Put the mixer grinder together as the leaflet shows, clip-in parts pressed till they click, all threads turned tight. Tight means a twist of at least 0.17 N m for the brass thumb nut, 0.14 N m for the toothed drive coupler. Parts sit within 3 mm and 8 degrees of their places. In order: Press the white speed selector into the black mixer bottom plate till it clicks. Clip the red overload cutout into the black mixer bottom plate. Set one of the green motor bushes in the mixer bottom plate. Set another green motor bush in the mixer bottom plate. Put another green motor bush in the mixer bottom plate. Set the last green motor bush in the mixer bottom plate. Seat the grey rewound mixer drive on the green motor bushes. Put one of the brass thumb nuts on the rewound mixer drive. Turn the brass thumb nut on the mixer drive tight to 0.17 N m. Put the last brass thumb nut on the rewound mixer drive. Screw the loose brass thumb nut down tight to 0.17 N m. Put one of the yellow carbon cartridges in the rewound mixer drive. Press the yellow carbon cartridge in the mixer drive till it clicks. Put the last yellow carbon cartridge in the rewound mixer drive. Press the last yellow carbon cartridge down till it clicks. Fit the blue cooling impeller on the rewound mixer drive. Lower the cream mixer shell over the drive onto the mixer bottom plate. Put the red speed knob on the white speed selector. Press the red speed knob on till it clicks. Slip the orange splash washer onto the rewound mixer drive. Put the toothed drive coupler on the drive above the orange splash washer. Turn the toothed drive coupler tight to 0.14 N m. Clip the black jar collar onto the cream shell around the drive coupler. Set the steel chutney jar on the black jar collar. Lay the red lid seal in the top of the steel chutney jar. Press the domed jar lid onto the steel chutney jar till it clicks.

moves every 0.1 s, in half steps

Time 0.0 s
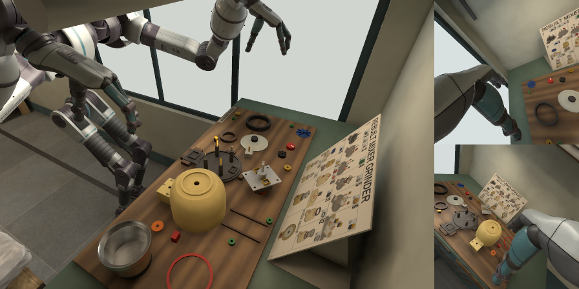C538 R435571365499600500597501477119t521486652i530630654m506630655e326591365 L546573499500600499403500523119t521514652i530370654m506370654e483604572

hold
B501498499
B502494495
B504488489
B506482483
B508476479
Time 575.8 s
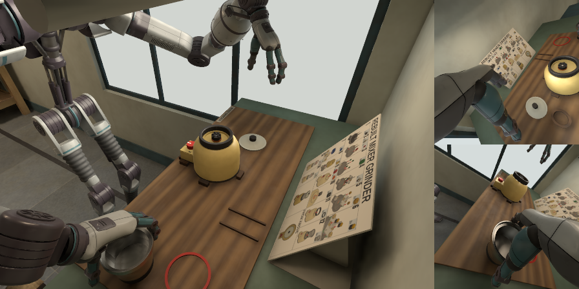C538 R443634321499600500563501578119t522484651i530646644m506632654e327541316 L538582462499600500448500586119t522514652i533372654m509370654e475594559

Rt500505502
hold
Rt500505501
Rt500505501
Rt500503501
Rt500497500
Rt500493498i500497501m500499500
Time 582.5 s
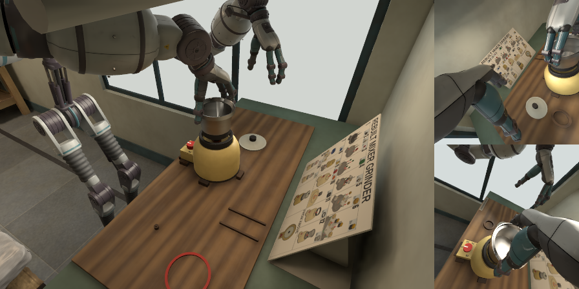C538 R493592410493600495563509577109t522500655i529633649m505626655e387512337 L538582462499600500448500586119t522514652i533372654m509370654e475595559

hold
hold
hold
R497502496506500494500
R496504495510500490500
R493508492510500490500t500547499i498478505m503478501
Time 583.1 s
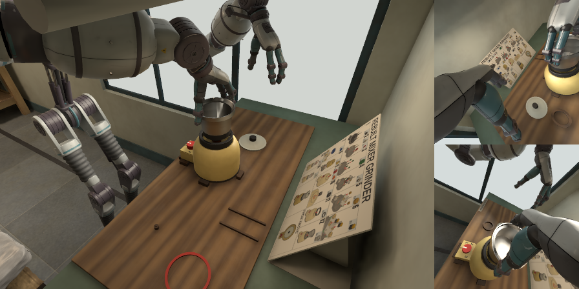C538 R493593410496600498563504578109t522500655i529633649m505626655e384515335 L538582462499600500448500586119t522514652i533372654m509370654e475595559

R494508494
R496504495504500497500
R495502497
R498500499498500503500
R503500504493500505500e516480513
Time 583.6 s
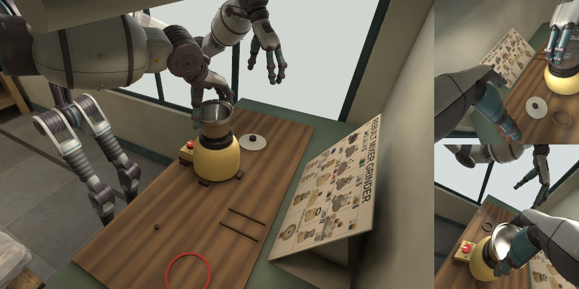C538 R491595409498600501563501578110t521500655i530633649m506626655e382518333 L538582462499600500448500586119t522514652i533372654m509370654e475595559

R507500508492500507500
R506500510492500507500
R505504507493500505500
R504504505
R502504501497500501500i498479504
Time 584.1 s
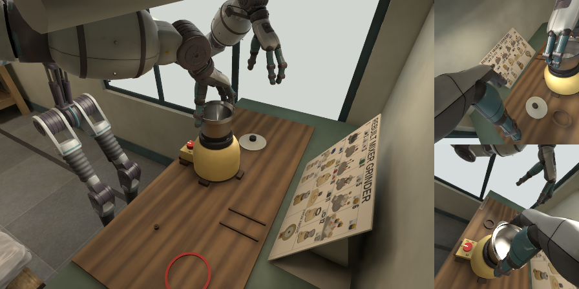C538 R493595410493600494563509577110t521499655i530633649m506626655e387514336 L538582462499600500448500586119t522514652i533372654m509370654e475594559

hold
hold
hold
hold
hold
R500508500
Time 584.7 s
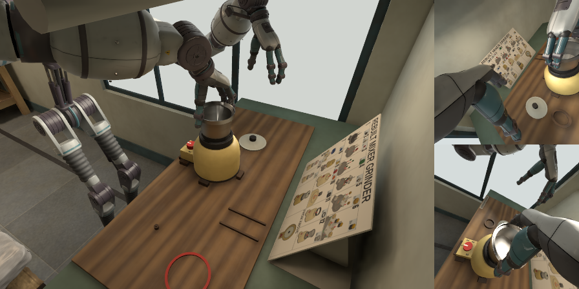C538 R493596410493600494563509577109t521500655i530632649m506626655e387514337 L538582462499600500448500586119t522514652i533372654m509370654e475594559

R500516500
R500518500
R500510500e502500501
Re502498501
hold
